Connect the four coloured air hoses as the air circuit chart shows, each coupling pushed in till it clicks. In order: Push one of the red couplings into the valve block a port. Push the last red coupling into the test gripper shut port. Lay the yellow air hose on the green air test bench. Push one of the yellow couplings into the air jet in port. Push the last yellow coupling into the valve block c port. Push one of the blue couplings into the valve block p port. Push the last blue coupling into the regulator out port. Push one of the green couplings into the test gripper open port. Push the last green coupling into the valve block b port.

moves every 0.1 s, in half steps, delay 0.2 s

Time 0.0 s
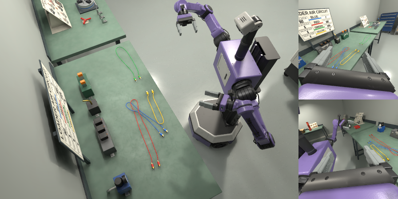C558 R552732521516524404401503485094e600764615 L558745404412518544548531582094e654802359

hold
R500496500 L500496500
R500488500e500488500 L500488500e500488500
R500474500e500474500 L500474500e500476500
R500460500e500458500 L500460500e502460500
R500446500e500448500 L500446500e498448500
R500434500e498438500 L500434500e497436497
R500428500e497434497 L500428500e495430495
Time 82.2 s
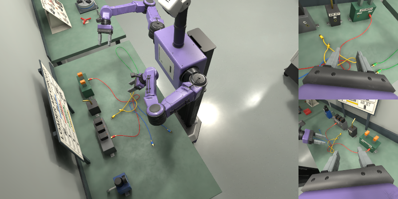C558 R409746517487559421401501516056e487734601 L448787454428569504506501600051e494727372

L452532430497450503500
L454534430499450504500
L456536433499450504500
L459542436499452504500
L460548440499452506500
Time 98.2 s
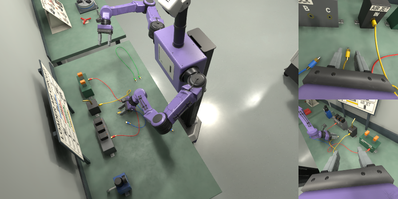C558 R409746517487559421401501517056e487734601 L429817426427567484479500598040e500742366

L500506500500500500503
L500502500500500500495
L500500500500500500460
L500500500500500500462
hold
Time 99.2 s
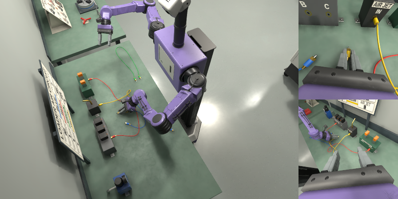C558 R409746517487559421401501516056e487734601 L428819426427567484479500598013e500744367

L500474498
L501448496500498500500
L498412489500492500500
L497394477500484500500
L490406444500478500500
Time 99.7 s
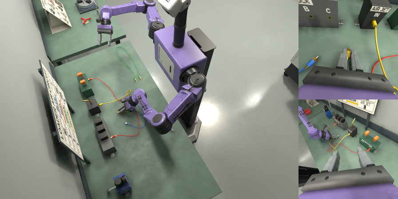C558 R409746517487559421401501516056e487734601 L428815426427567484479500598013e500742366

L481436412500474500500
L463488400500474500500
L451528405500476500500
L450552431500482500500
L456552457500488500500
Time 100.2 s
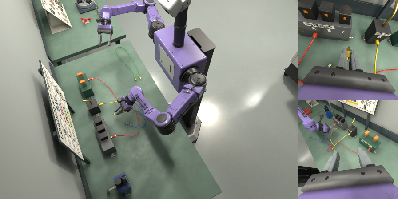C558 R410746517487559421401501516056e487734601 L425802413430567474465500594013e504733361

L471536481
L485518493
hold
hold
hold
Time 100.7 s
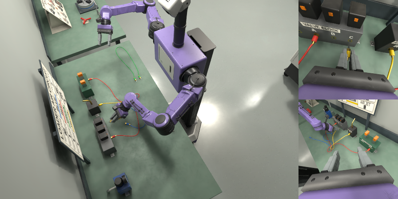C558 R409746517487559421401501517056e487734601 L418809406433567469458500591013e503738362

hold
L489500495
L479500493500500502500
L474500490
L475500490
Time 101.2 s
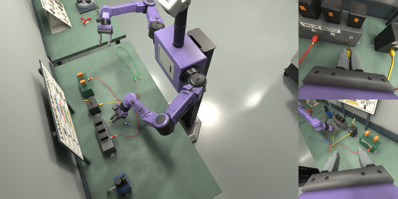C558 R409746517487559421401501516056e487734601 L417809405432567469458500591013e503738363

L479500491
L483500492
L483500492
L481500492
L480500489
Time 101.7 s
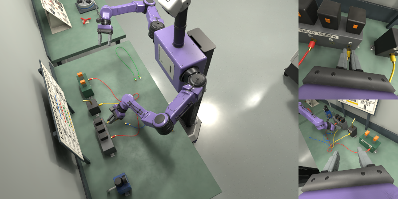C558 R409746517487559421401501516056e487734601 L413809404432566469458500591013e502739364

L476500489
L474500488
L472500486
hold
hold
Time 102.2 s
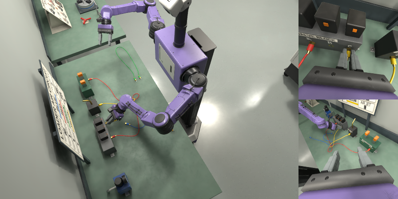C558 R410746517487559421401501516056e487734601 L411809403433567469458500591013e501739364

L487500493
L497500497
L502500500
L506500501
hold
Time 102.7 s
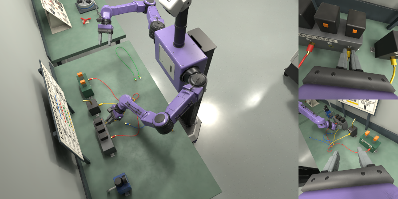C558 R410746517487559421401501516056e487734601 L411809403433567469459500591013e501739364

L505500503
hold
hold
L500500500
L496500499500502498515
L495500497500502498514
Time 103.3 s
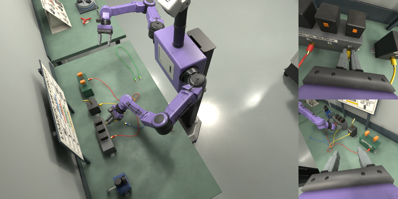C558 R409746517487559421401501517056e487734601 L411809403432566469458500591013e501739364

hold
L497500497500500500500
L500496500
L509480504
L521458507
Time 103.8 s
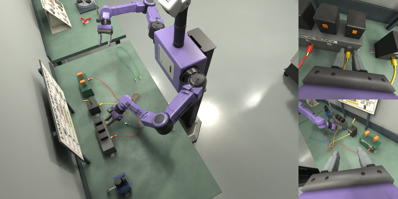C558 R409746517487559421401501516056e487734601 L410809402432567470459500591027e501739364

L543436508500504500504
L567422505500512500507
L595432498500524498500e587460433
L617448489500538498505e622472421
L633474480500546498500e656490418
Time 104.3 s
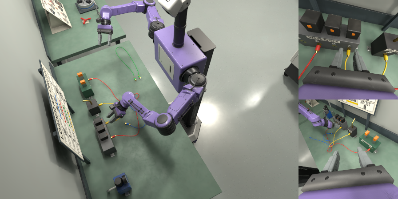C558 R409746517487559421401501516056e487734601 L417800404431566472462500592034e504734361

L641492476500552498506
L643508474500554498500
L641518476500554498505
L630534480500552500500
L612550486500548500500
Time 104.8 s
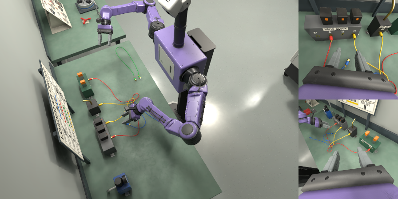C558 R410746517487559421401501516056e487734601 L442796399427568494492500600050e533731346

L571560493502542500500
L535562500502532498500
L508546502502520498500
L498528502500510498505
L498510502
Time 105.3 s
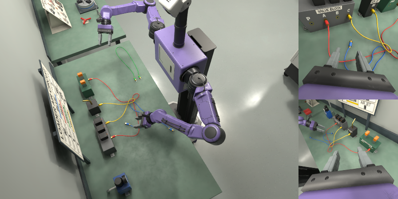C558 R410746517487559421401501516056e487734601 L459805397428568515521500598050e561734345

L502502500500502500497
L502500500
hold
hold
hold
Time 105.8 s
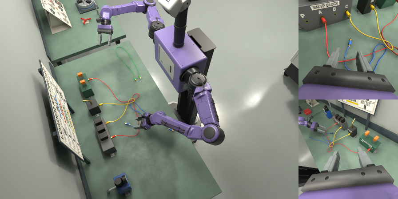C558 R410746517487559421401501516056e487734601 L459808398429568518524500597051e560734345

hold
hold
L484502507500500500496
L466506513500502500488
L442514522500506500500
L428522527
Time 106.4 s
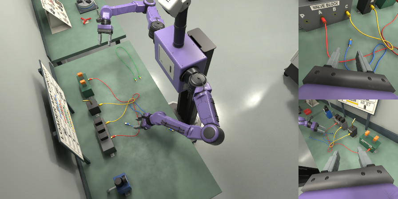C558 R410746517487559421401501516056e487734601 L458808398429568518524500597047e559734345

L429536525498506500500
L440546521500504500500
L460548516
L477540509500502500503
L491528504
